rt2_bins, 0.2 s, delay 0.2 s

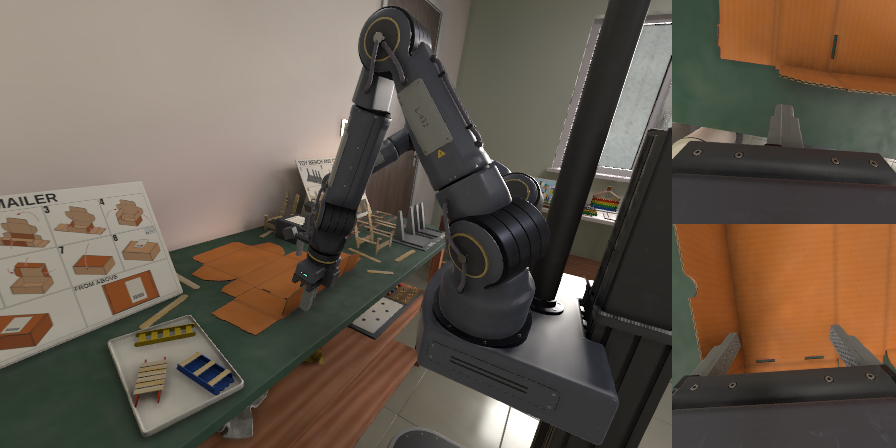R 540 -43 56, -2 31 -95, 100 4 0, 110. L 405 187 58, 24 1 -97, 4 -100 0, 0. Base. Camera 31 728 461, 48 -82 -30, -85 -53 9

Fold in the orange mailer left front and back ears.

0 128 130 115 128 128 128 0 134 131 126 128 128 128 255 128 128 128
